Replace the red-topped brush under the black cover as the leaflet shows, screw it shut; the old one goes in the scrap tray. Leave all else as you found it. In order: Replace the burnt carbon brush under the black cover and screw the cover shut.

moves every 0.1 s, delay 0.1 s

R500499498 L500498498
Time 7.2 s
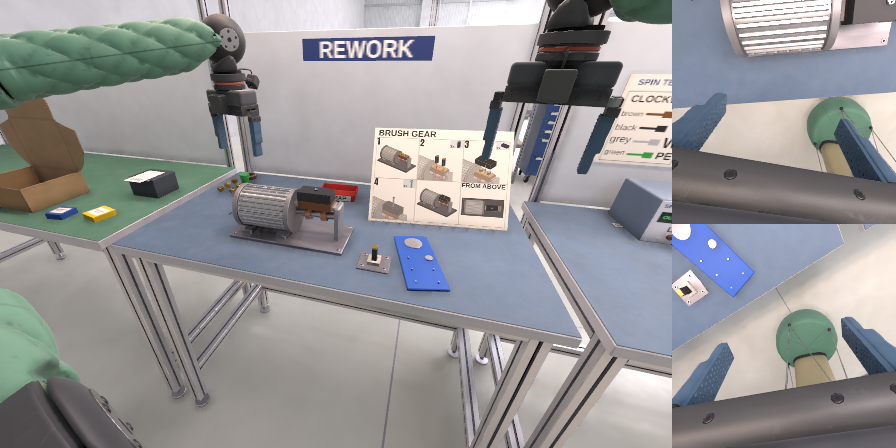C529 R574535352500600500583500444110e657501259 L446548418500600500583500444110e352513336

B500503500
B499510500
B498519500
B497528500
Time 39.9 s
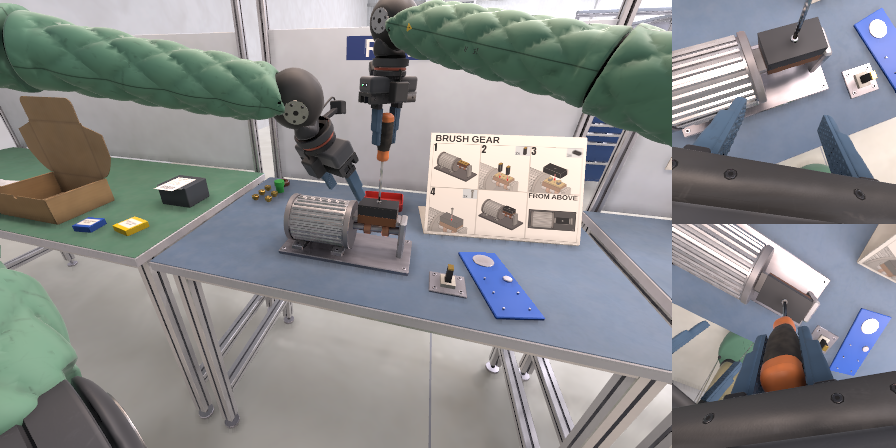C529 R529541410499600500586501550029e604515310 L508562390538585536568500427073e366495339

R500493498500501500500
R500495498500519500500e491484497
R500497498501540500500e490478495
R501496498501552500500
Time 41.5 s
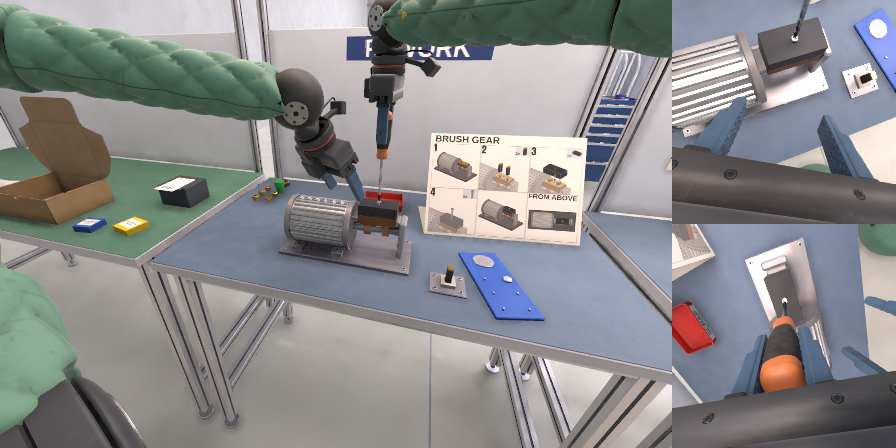C529 R529540410501600500455501411029e596492302 L508562390538585536568500427073e366495339

R501497498501555500500
R500498497500557500500
R500498498500557500500e481491500
R500498498500558500500
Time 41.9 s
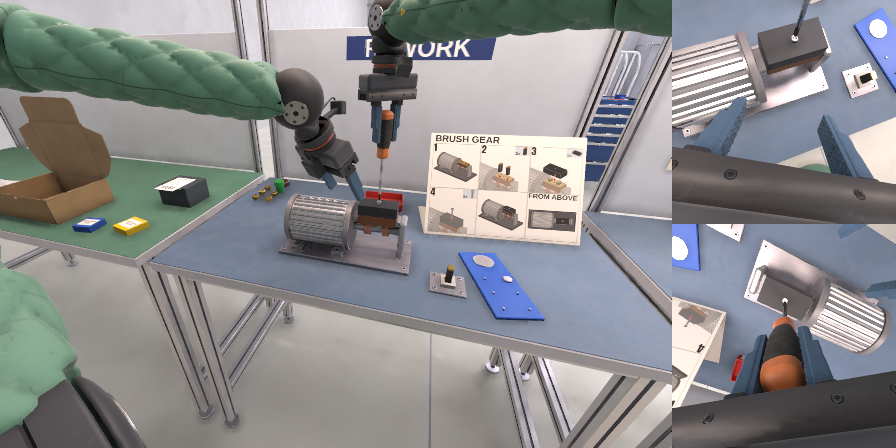C529 R529540409501600499401501484029e591485299 L508562390538585536568500427073e366495339

R500498498500558500500
R500498498500560500500e478490499
R501498498500561500500
R500497498501559500500
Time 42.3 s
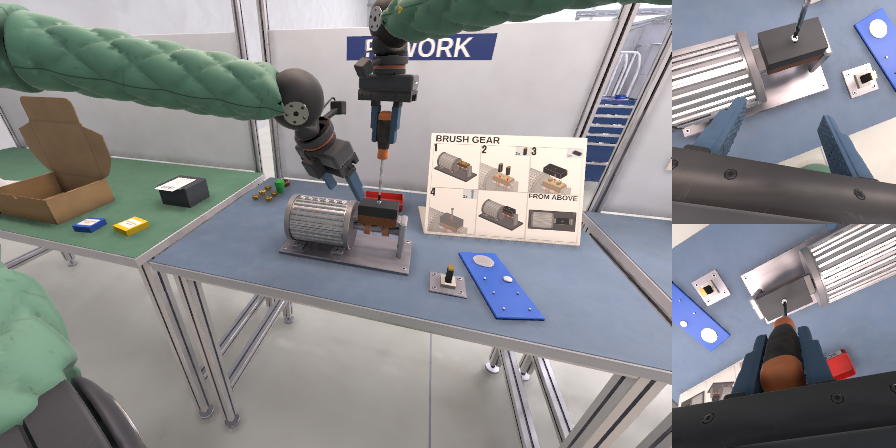C529 R529541409500600499425501566029e584477295 L508562390538585536568500427073e367495339

R500498498500559500500
R500498498500560500500e471491499
R501498499500560500500
R500497498500559500500
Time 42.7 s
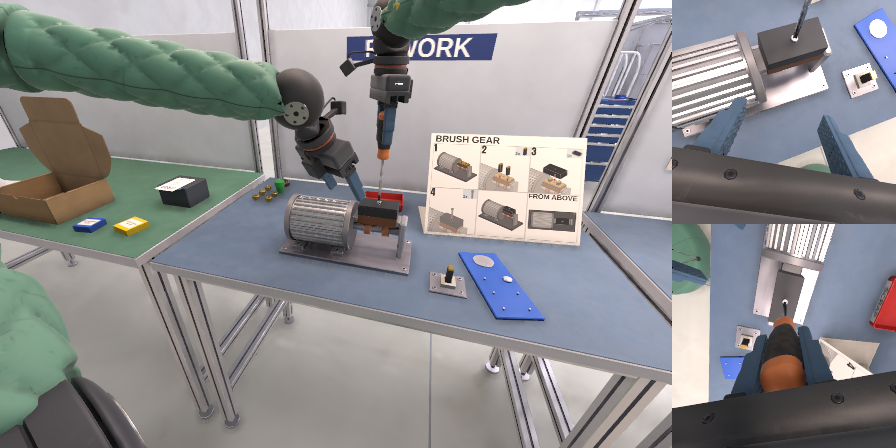C529 R529540409499600499506501600029e575470291 L508562390538585536568500427073e367495339

R500498498500556500500e478499503
R501498499500553500500e490505506
R501498499500546500500e498509509
R502498499500528500500
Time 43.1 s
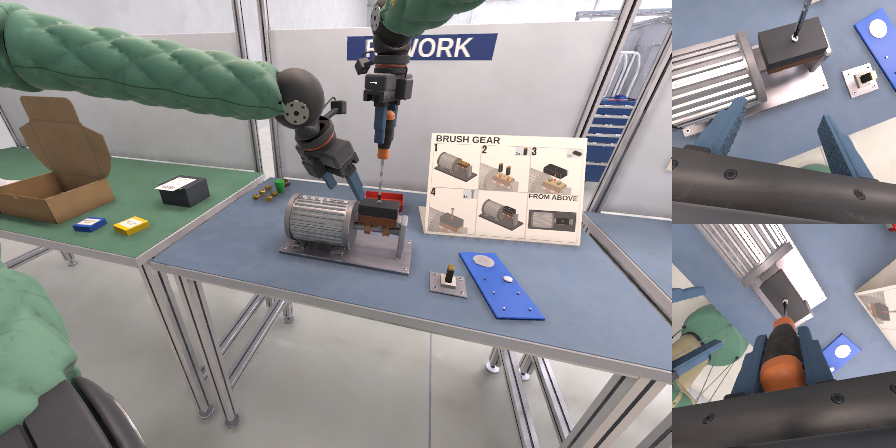C529 R529540410499600500576501565029e571467289 L508562390539585536568500427073e367494339

hold
hold
R499497497500500500500
hold
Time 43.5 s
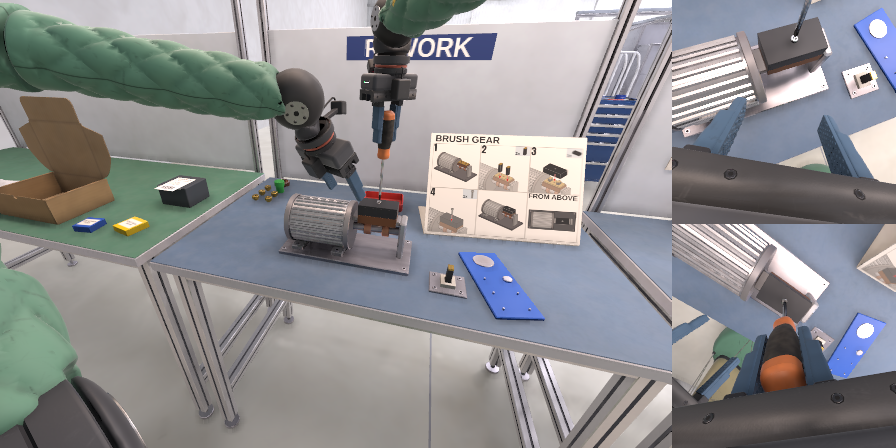C529 R529540410499600500586501551029e570467289 L508562390538585536568500427073e367495339

R501498498
R501499498
R501500498
R500501498
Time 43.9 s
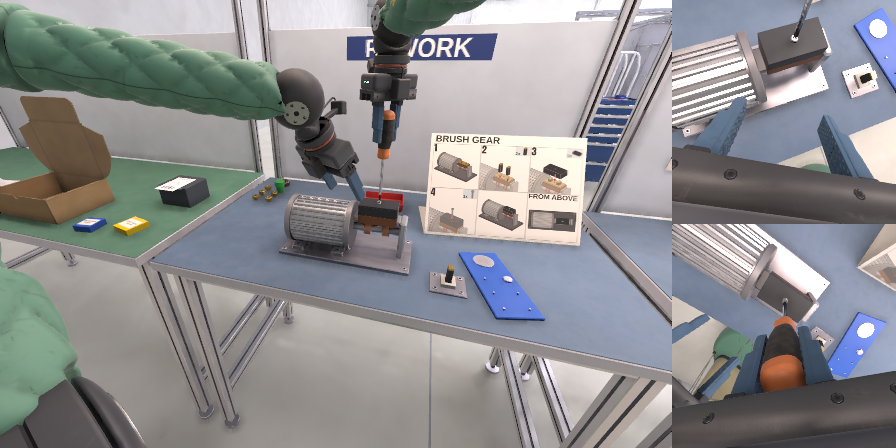C529 R529540409499600500586501551029e570467289 L508562390538585536568500427073e367495339

R500501498
R500502498
R501502498501496500500
R500501498500475500500
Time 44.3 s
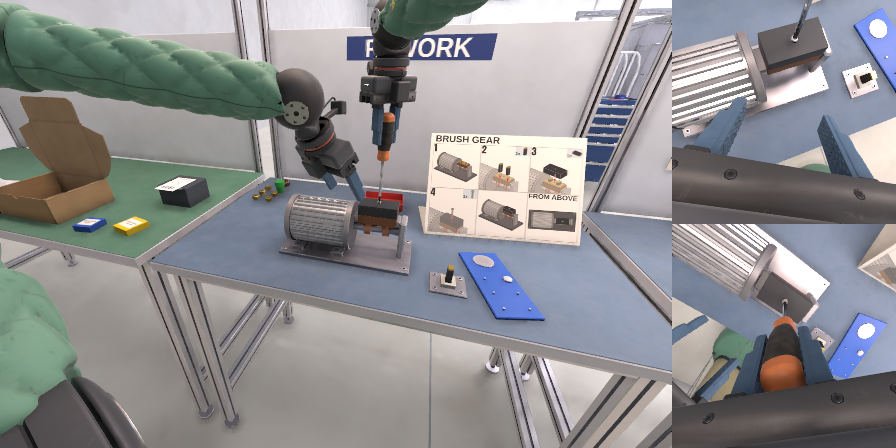C529 R529542410499600501586500551029e570467289 L508562390538585536568500427073e367495339

R500500498500453500500
R501500498499442501500
R501500498499440501500
R501500498500440501500
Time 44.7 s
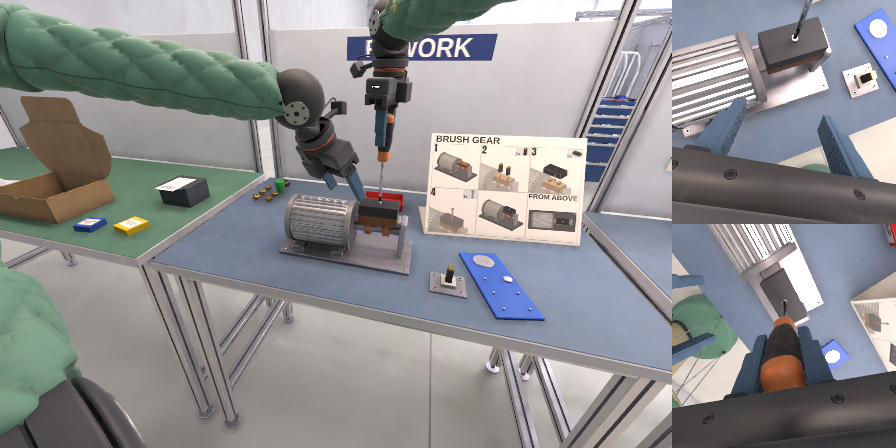C529 R529542409500600500544500590029e578472292 L508562390539585536568500427073e367495339

R500500498500440501500
R500500498499440501500
R500500498499440501500e512527517
R501500498499440501500
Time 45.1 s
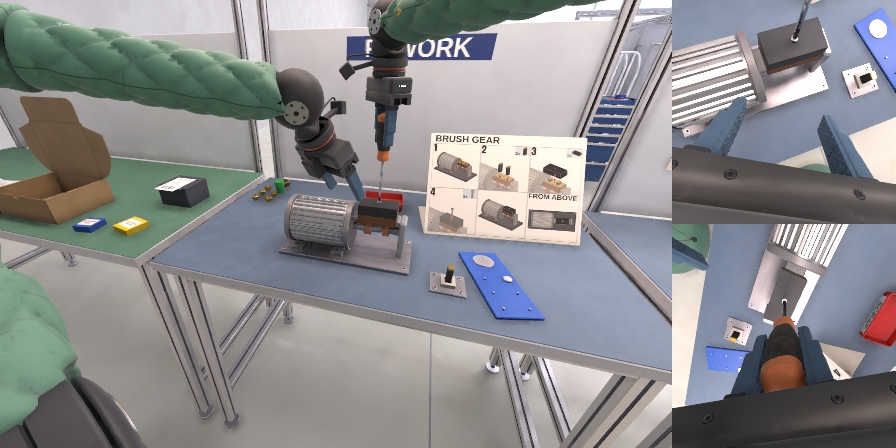C529 R528542409501600499447501585029e589481297 L508562390539585536568500427073e367495339

R501500497499440501500
R501500497499441501500
R501500498499443501500
R501500498499444501500e504524514
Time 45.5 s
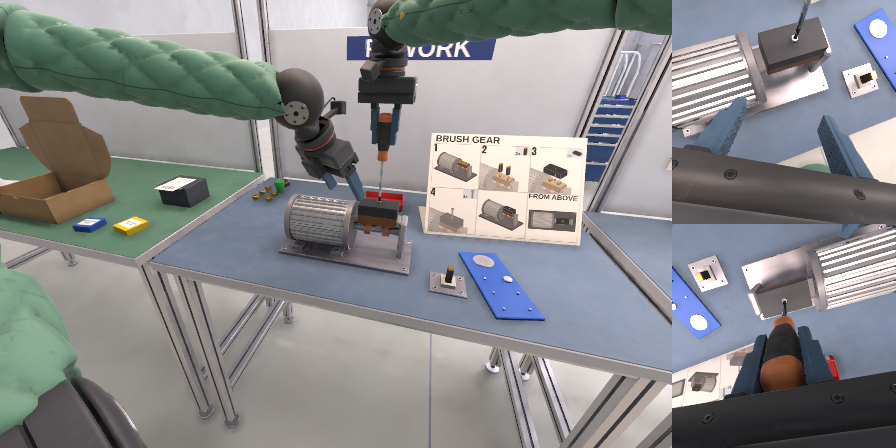C529 R529542409501600500401501512029e595490301 L508562390538585536568500427073e367495339

R501500498499443500500
R500500498500442500500
R501500498499442500500
R501500498499443500500e501522512
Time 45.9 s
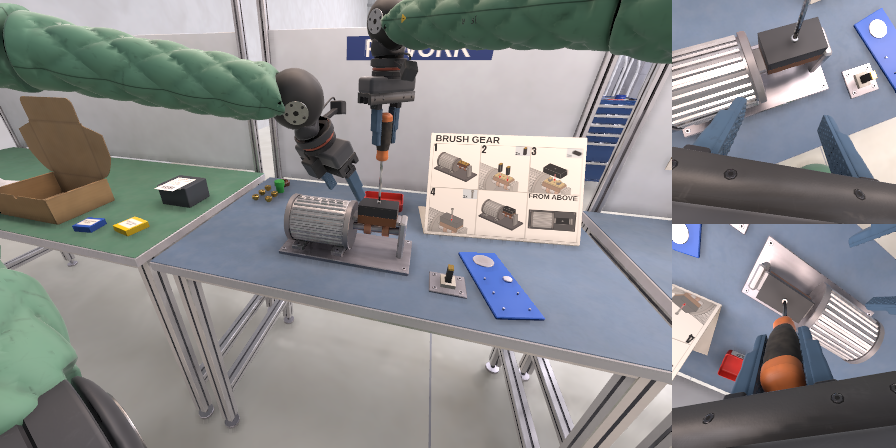C529 R529541409502600501426502433029e599497304 L508562390539585536568500427073e367495339

R501500498499444500500
R501500498500443500500
R501500498500442500500
R500500499499443500500e497520511
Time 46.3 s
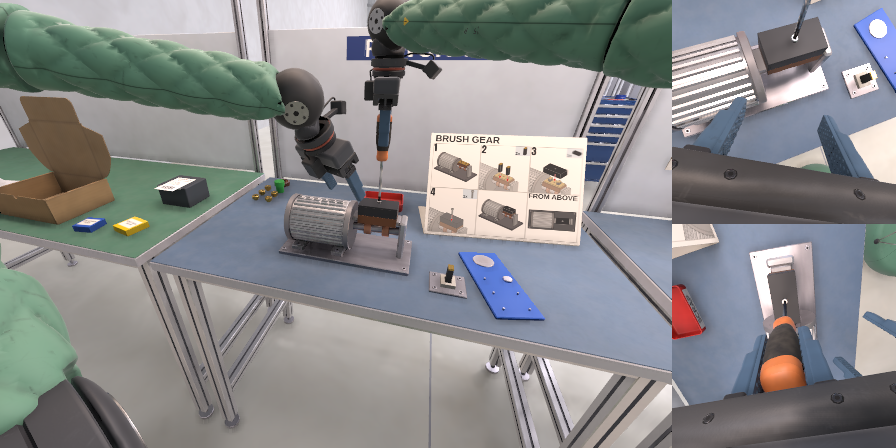C529 R529541409501600501502501400029e602503306 L508562390538585536568500427073e367495339

R500500499499443500500
R500500498500443500500
R500500498500445500500
R500500498500446500500
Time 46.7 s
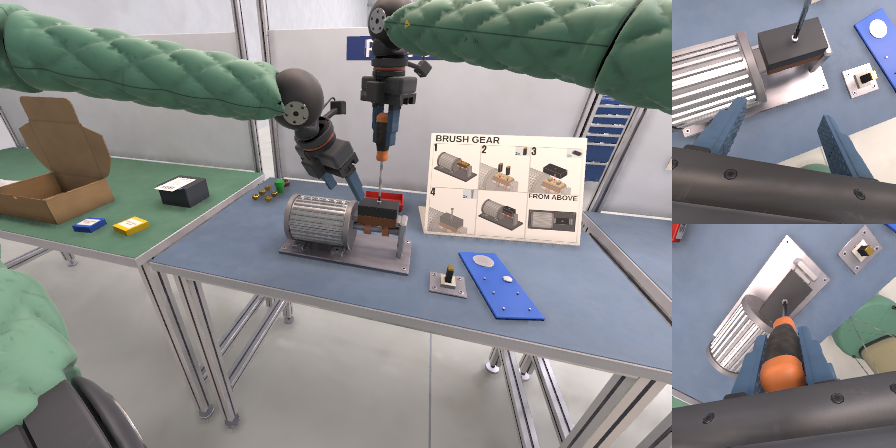C529 R529541409501600502569501428029e603507308 L508562390539585536568500427073e366495339

R500500498500445500500e496515508
R501500498499446501500
R500500498499445500500
R500500498500446500500
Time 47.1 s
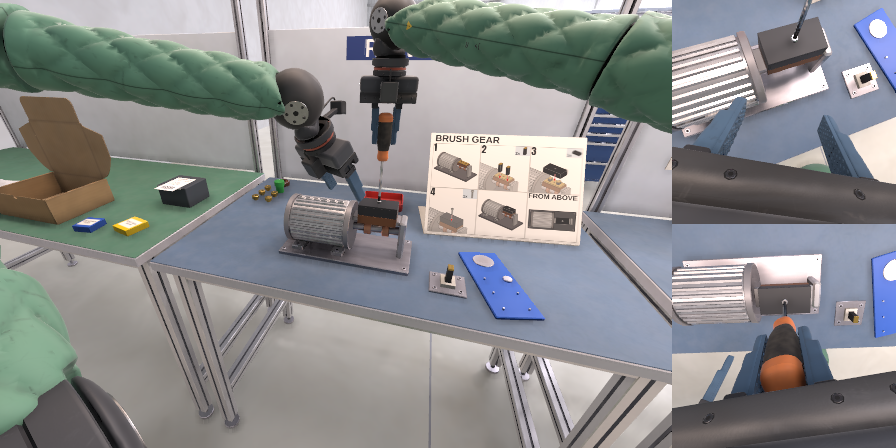C529 R529541409499600501599501511029e604513310 L508562390538585536568500427073e366495339

R500498498500464500500
R500496498500486500500
R500495498500497500500
R500493498500501500500e491498503
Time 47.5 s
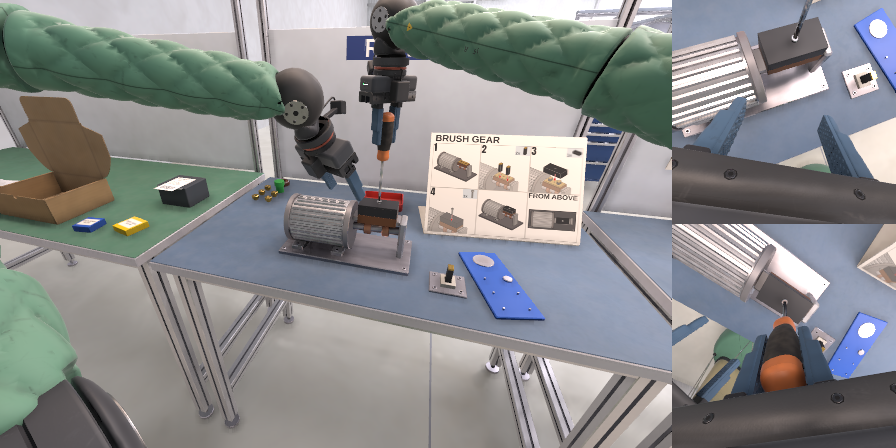C529 R528541409499600501586500551029e604515310 L508562390538585536568500427073e366495339

R500495498500518500500e490483497
R500497498500540500500e490479495
R501497498501553500500
R501498498501556501500
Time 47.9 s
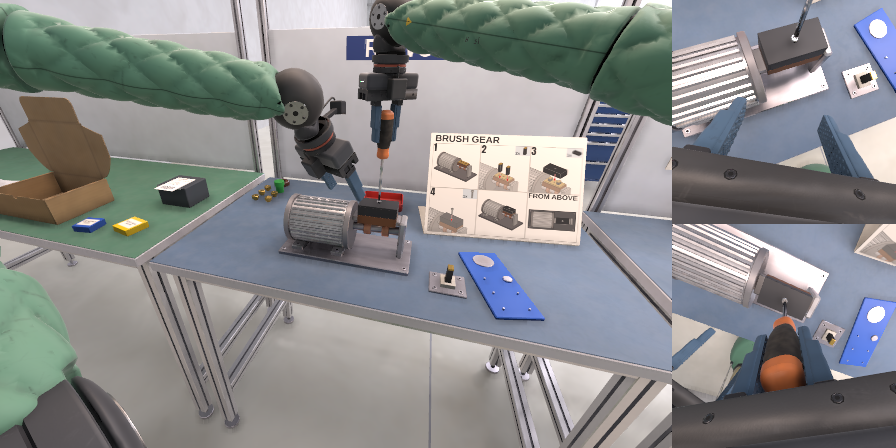C529 R528540409500600501597500524029e603508308 L508562390538585536568500427073e366495339

R501498499500557501500e490491499
R501498499500557501500
R500497498500557500500
R500498498500556500500
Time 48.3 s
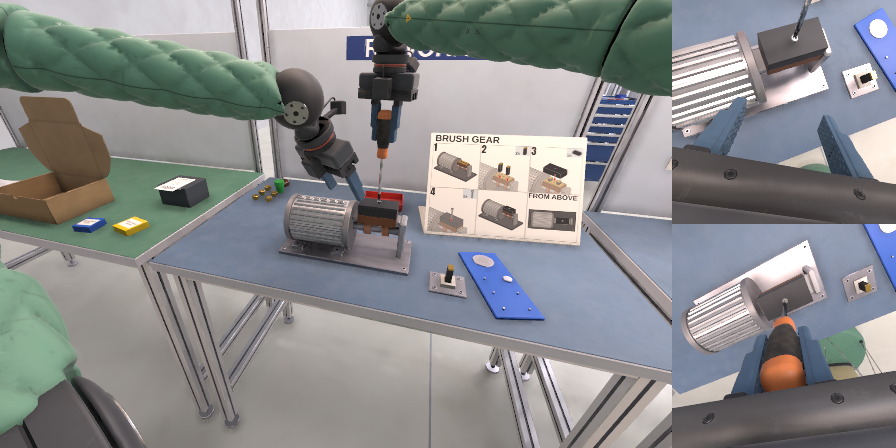C529 R529540409500600501576501434029e601501305 L508562390538585536568500427073e366495339

R500498498500556500500e486490500
R501498498500557500500
R501497498501555500500
R501498498501552500500
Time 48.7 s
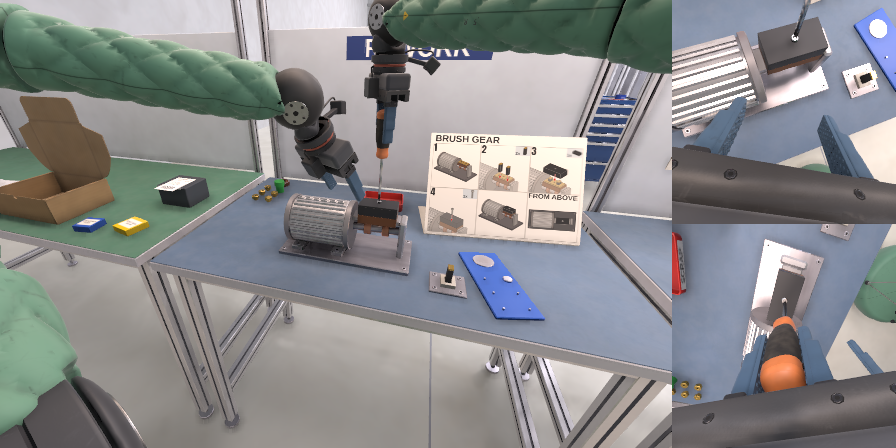C529 R529540409501600501501501400029e598494303 L508562390538585536568500427073e366495339

R500498498500549500500
R500498498500550500500
R500498498500554500500
R500498497500556500500
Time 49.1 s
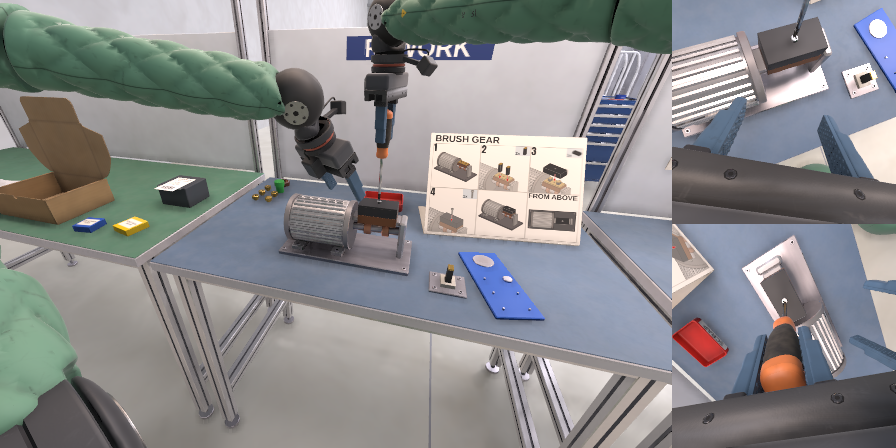C529 R529540409501600500439501421029e595491301 L508562390538585536568500427073e366495339

R501498498501557500500
R501498498501557500500
R500498498500558500500
R500498498500559500500e479490499
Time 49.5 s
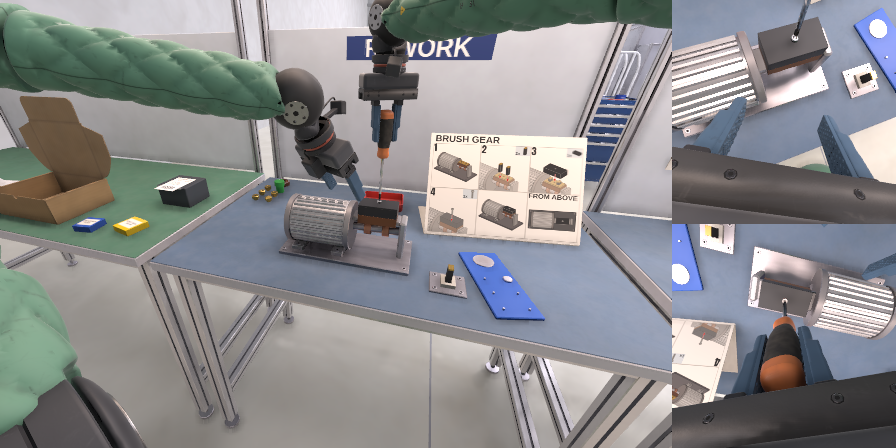C529 R529540409501600499400501504029e590483298 L508562390538585536568500427073e367495339

R500497498500561500500
R500497498500561500500
R500498498501559500500e476490499
R501498498501559500500
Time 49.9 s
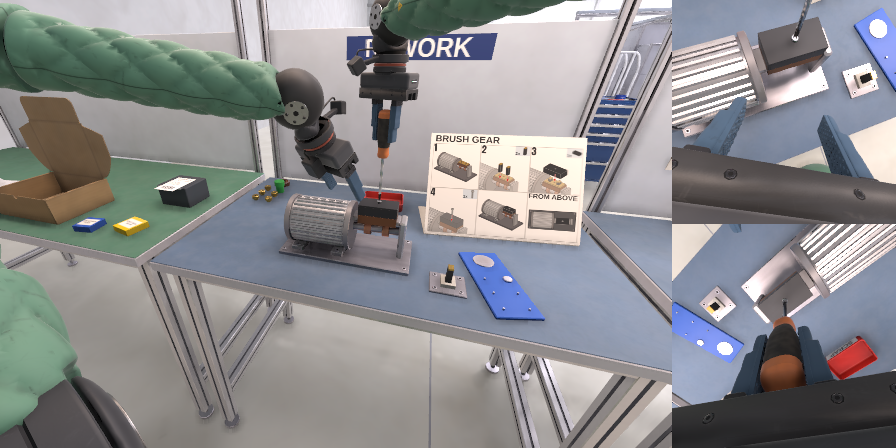C529 R529540409500600499442501582029e583475294 L508562390539585536568500427073e367495339

R500498498500559500500
R500498499500560500500e471493500
R500498499500559500500
R500497498500557500500e477497501
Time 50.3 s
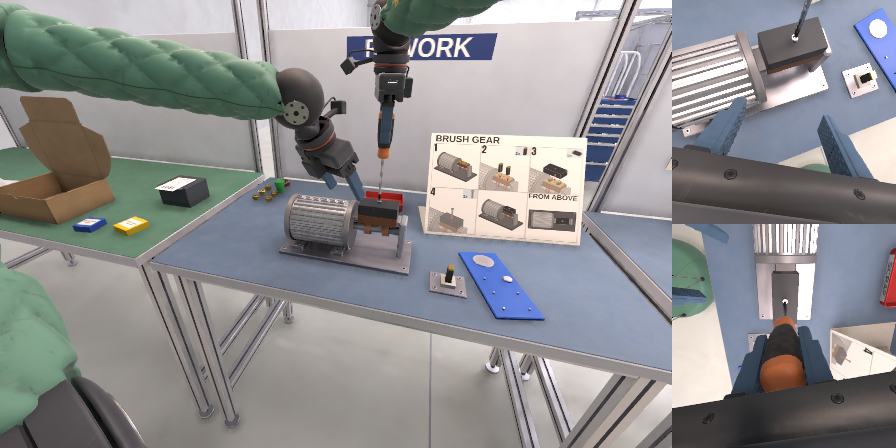C529 R528540409499600500527500596029e572468290 L508562390538585536568500427073e367495339

R501497498500553500500e491505506
R502499499500545500500e499509509
R502499499500527501500
R501498498500510500500
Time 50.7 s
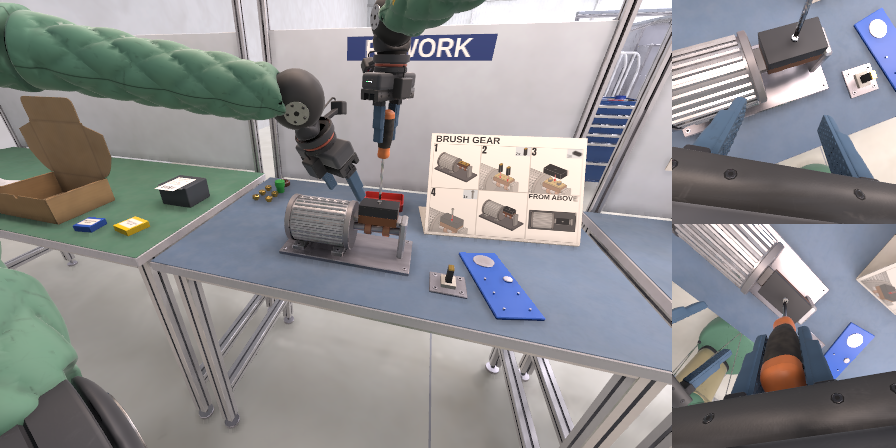C529 R529540410499600500581500558029e571467289 L508562390539585536568500427073e367494339

hold
L499498498
hold
hold
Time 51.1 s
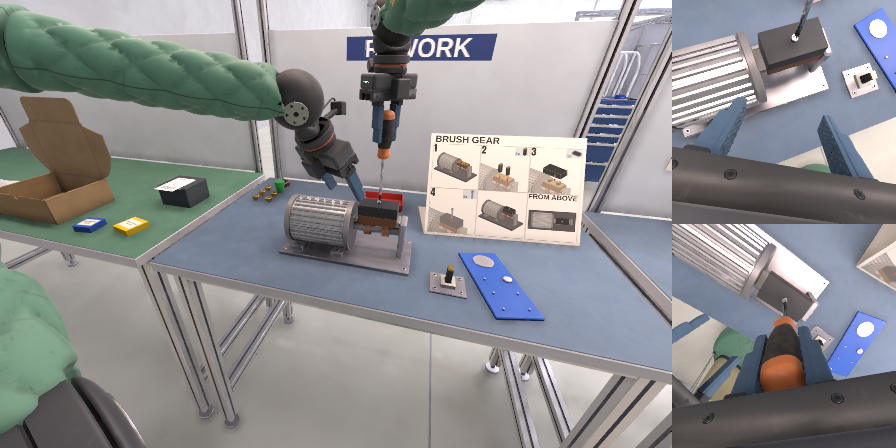C529 R529540409499600500586500551029e571467289 L508562390539585536568500427073e367495339

R501499499
R500500499501500501500
hold
R500499498
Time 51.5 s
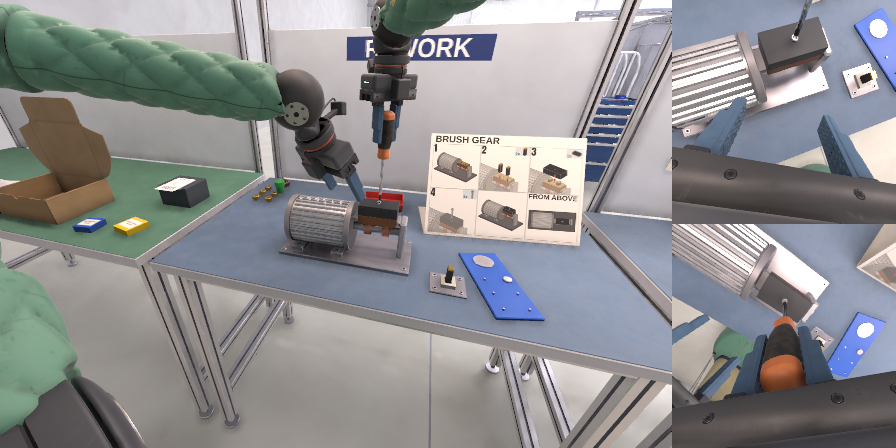C529 R529541410498600501586501551029e571467289 L508562390538585536568500427073e367495339

R500500498
R500501498
R501502499
R500502499500496500500
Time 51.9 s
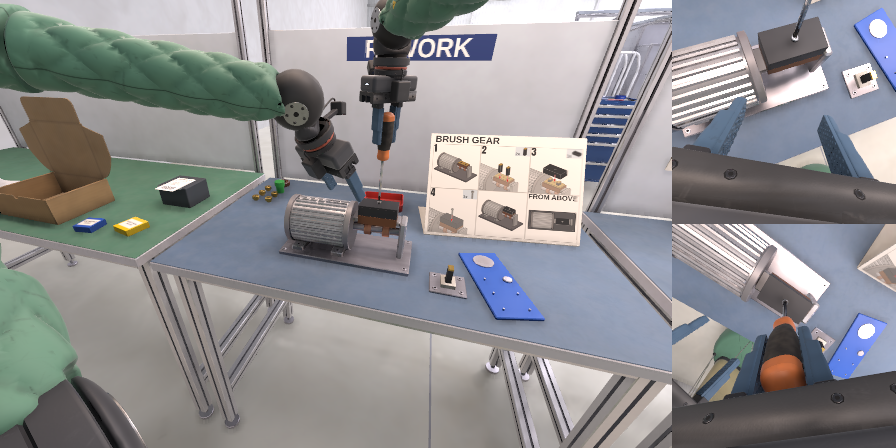C529 R529541410499600501586500551029e571467289 L508562390538585536568500427073e367495339

R500501499500475500500
R500501498501452500500
R501500498500442501500
R501500498500441502500
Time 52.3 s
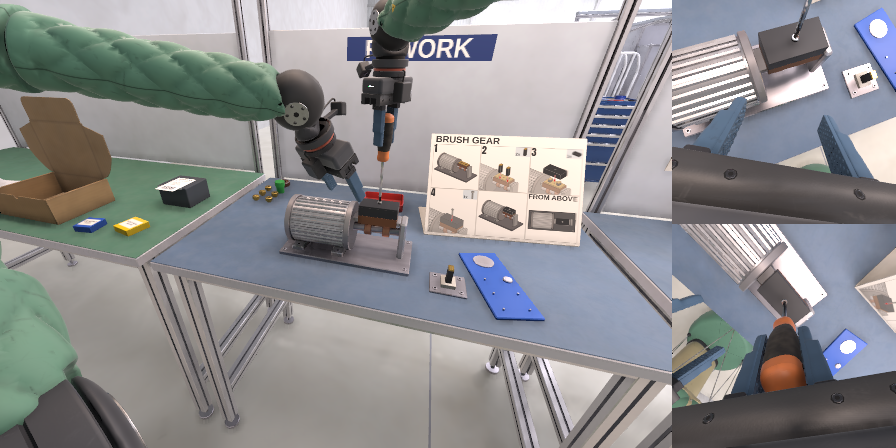C529 R529542410500600500553500585029e578472292 L508562390539585536568500427073e367495339

R501500499500440501500
R500500498500441501500
R500500498500439501500
R500500498500440501500e513527516
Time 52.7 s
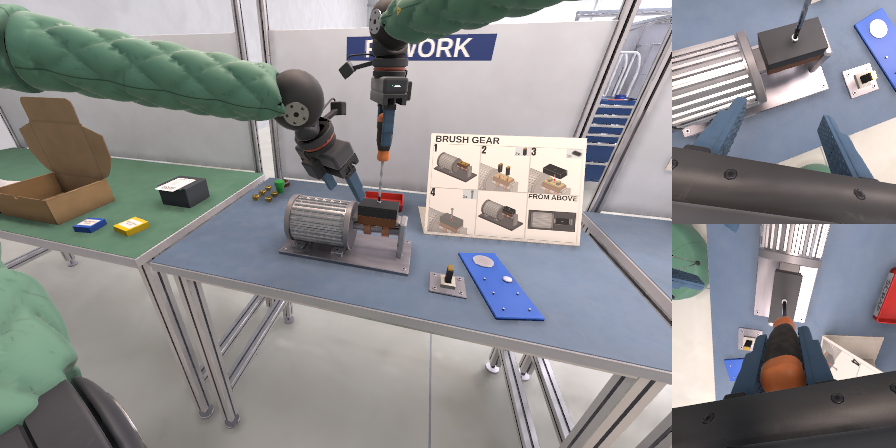C529 R528542410500600499478501598029e585478296 L508562390538585536568500427073e367495339

R501500498500440501500
R501500498500440501500
R501500498500442501500
R501500498500443501500e505523513
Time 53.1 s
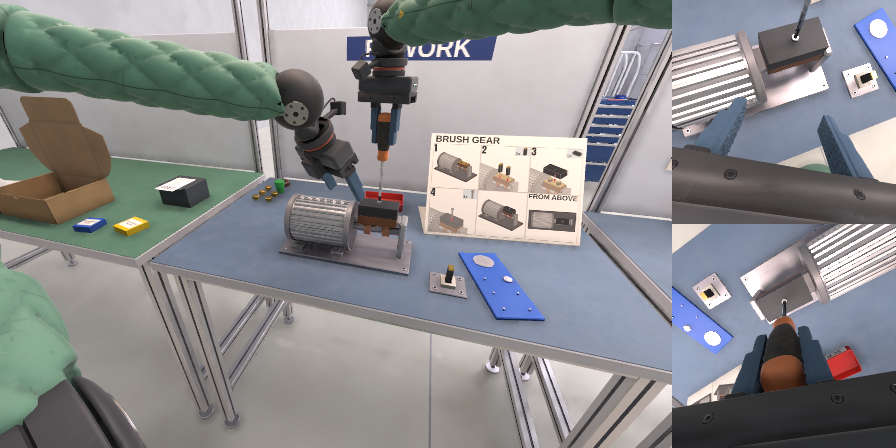C529 R529541410501600499406501533029e594488300 L508562390539585536568500427073e367495339

R501500498500443501500
R500500498500443500500
R501500498500443500500
R501500499500444500500
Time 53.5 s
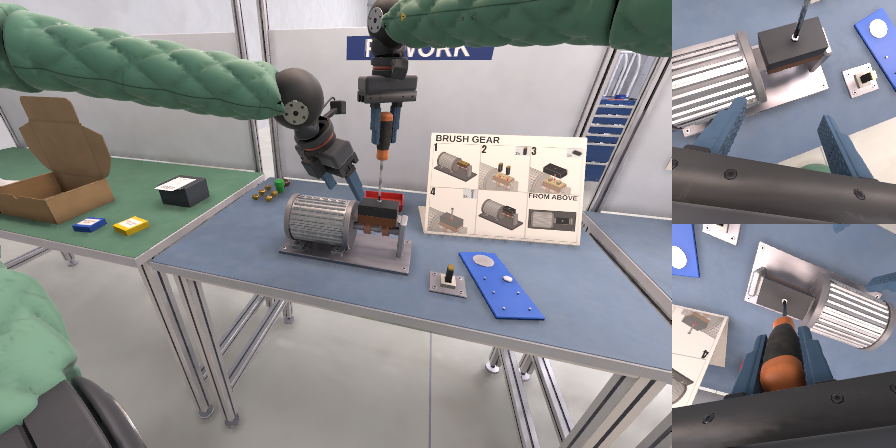C529 R528541410502600500413501450029e598495303 L508562390539585536568500427073e366495339

R501500499500443501500e502521512
R501500499500442500500
R501500498500442500500
R500500499501443500500
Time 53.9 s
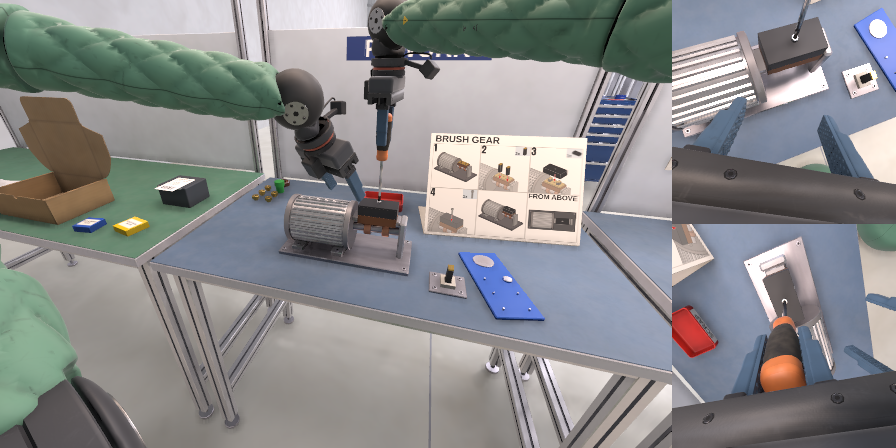C529 R529541410501600500480501402029e601501306 L508562390538585536568500427073e366495339

R500500499500442500500
R500500499500443500500e498518509
R500500499501444501500
R500500498501445501500
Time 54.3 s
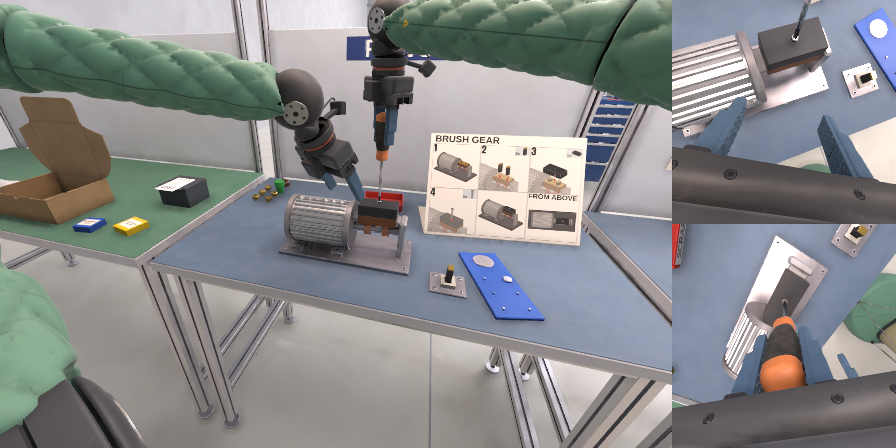C529 R529541410501600501561500420029e602507308 L508562390538585536568500427073e366495339

R500500499501444500500
R500500499500446500500
R500500499500446500500
R500500498501446501500e496513508
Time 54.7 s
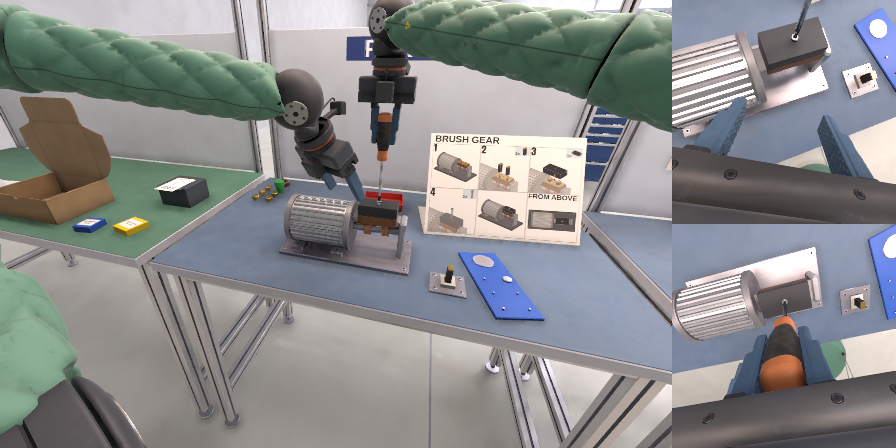C529 R528541410500600501600500490029e603513310 L508562390538585536568500427073e366495339

R500500498501446501500
R500499498501464500500
R500496499
R500495499500498500500
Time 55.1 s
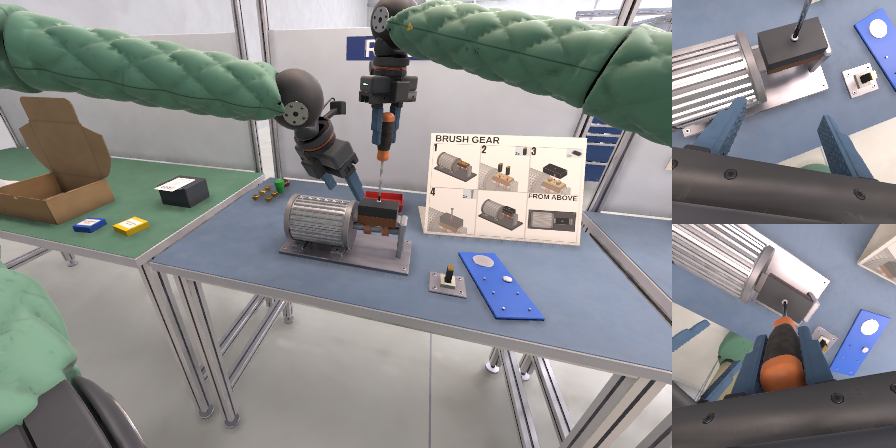C529 R528541410499600501586501551029e604515311 L508562390538585536568500427073e366495339

R500494498
R500495498
hold
hold
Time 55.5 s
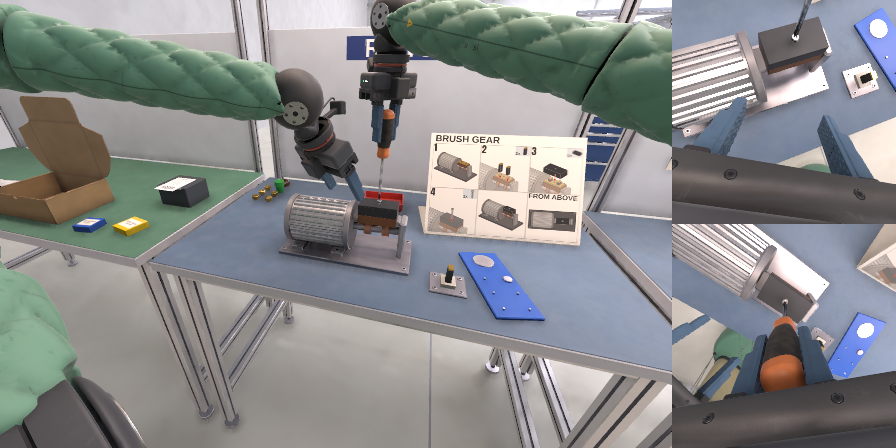C529 R528540410499600501586501551029e604514310 L508562390539585536568500427073e366495339

hold
R500493497
R502487495
R508486486500504500500
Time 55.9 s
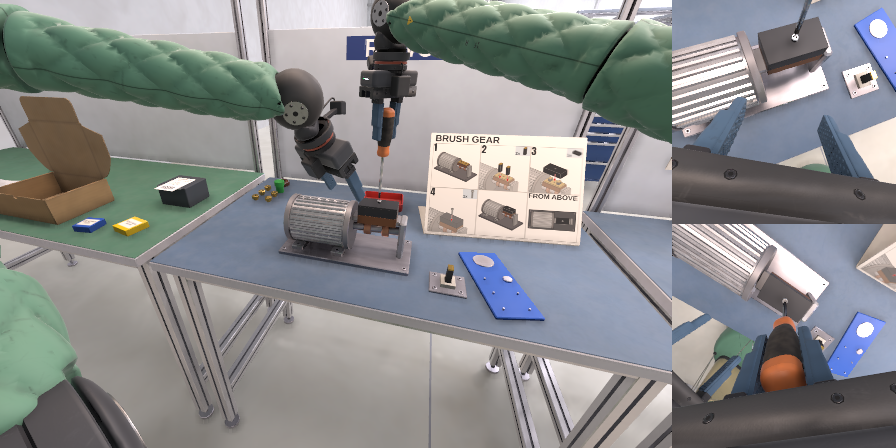C529 R529538409499600501586501551029e603513310 L508562390538585536568500427073e366495339

R516488476500508500500 L501498498500500501500
R524491466500512500500 L503499499498503503500
R528495460500514501500 L505499502497506506500
R530497458500515501500 L508501506494511511500
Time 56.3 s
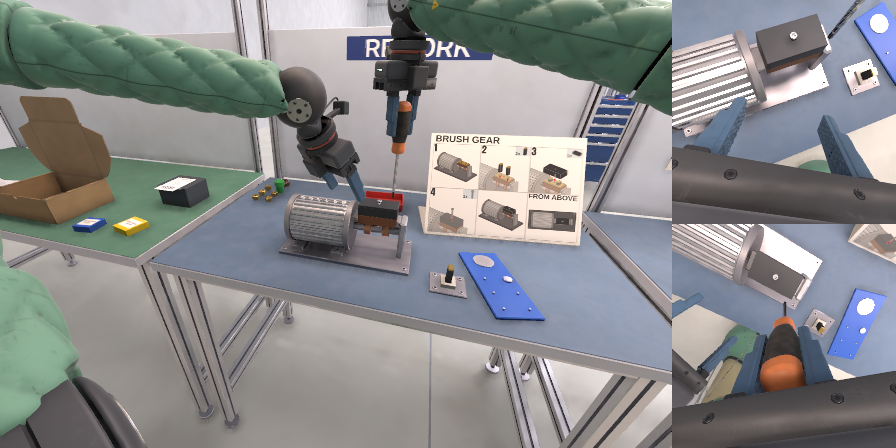C529 R538535396499600502593500536029e618511302 L509562391536588532565501424073e369493340

R531498457499515500500e537498475 L512502509491517517500
R530498458499514500500 L514502511489522521500
R530498457499515500500 L516503514489526523500
R529498457499515500500 L519506516491529520500
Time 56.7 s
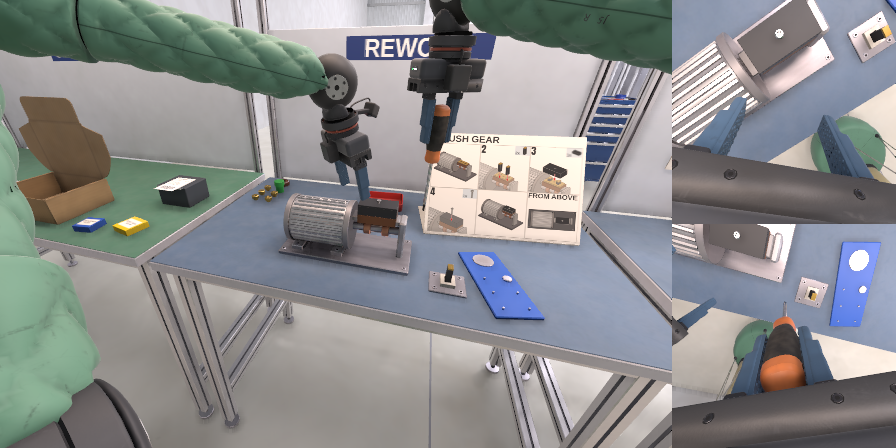C529 R549534381499600502598501518029e632510292 L513563395518597513542504409073e383485347

R530498456499516500500e533499470 L522509520493532516500
R529498456499515500500e532499468 L524512522496533510500
R528497457499515500500e530501468 L524514521499532504500
R528497457500515500500e529502466 L519516517500526501500
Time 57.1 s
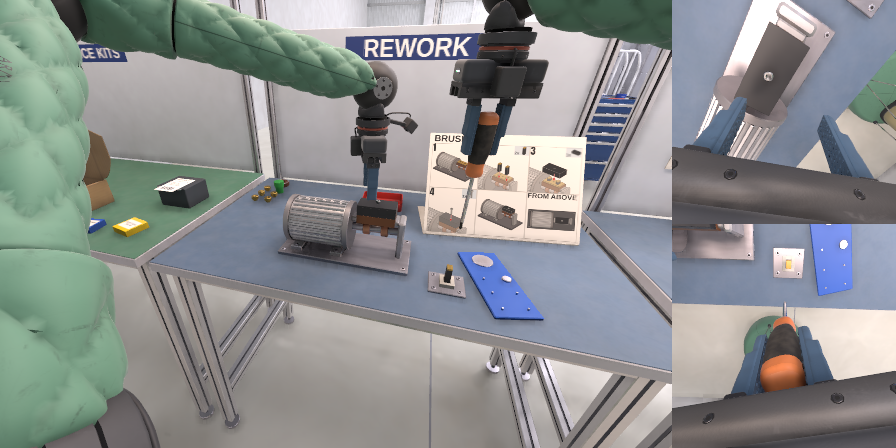C529 R562535361500600501600500492029e649508273 L524570406500600499489499401073e408483362

R529497456500515500500e530503463 L514517513501518500500
R530498456499515500500e528503462 L508519506501510499500
R531498456499516500500e527504461 L503520501
R530498456499515500500e525504460 L500518499
